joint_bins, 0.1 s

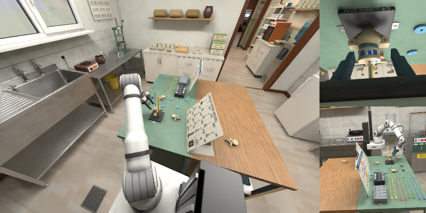R joints 57 55 74 -33 71 133, 296 -570 122, -57 -8 -82, 13 -99 1, 65. Torso joints 520. Base. Head -68 43. Camera -45 73 777, 28 -68 -68, -93 -38 0

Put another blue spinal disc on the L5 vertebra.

128 126 125 127 124 112 150 128 128 128 128 128 128
